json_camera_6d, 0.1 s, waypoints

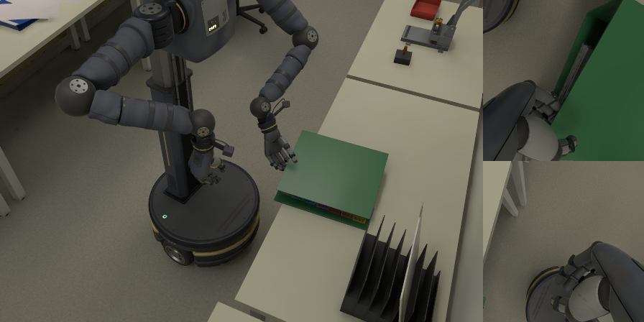R -66 38 1371, 44 22 87, -56 82 8, 13, tips 15 33 124, 21 61 126, 4 61 126, -13 62 122, -27 63 109. L 179 5 1607, 60 72 -35, 13 -51 -85, 20, tips 15 -30 124, 21 -65 125, 4 -64 126, -13 -65 122, -27 -67 109. Base. Camera 1990, 0 -68 -73
{"right": {"position": [-0.066, 0.038, 1.371], "rotation": [0.699, 0.521, -0.490, -0.561, 0.824, 0.076], "gripper": 0.013, "thumb": [0.015, 0.033, 0.124], "index": [0.021, 0.061, 0.126], "middle": [0.004, 0.061, 0.126], "ring": [-0.013, 0.062, 0.122], "little": [-0.027, 0.063, 0.109]}, "left": {"position": [0.179, 0.005, 1.607], "rotation": [0.792, -0.460, 0.402, 0.132, -0.514, -0.848], "gripper": 0.020, "thumb": [0.015, -0.030, 0.124], "index": [0.021, -0.065, 0.125], "middle": [0.004, -0.064, 0.126], "ring": [-0.013, -0.065, 0.122], "little": [-0.027, -0.067, 0.109]}, "base": [0.000, 0.000, 0.000]}

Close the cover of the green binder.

{"right": {"position": [-0.066, 0.038, 1.371], "rotation": [0.699, 0.521, -0.490, -0.561, 0.824, 0.076], "gripper": 0.013, "thumb": [0.015, 0.033, 0.124], "index": [0.021, 0.060, 0.125], "middle": [0.004, 0.061, 0.126], "ring": [-0.013, 0.061, 0.122], "little": [-0.028, 0.063, 0.109]}, "left": {"position": [0.179, 0.004, 1.606], "rotation": [0.791, -0.453, 0.411, 0.143, -0.517, -0.844], "gripper": 0.014, "thumb": [0.015, -0.035, 0.124], "index": [0.021, -0.061, 0.125], "middle": [0.004, -0.058, 0.125], "ring": [-0.012, -0.065, 0.122], "little": [-0.027, -0.062, 0.109]}, "base": [0.000, 0.000, 0.001]}
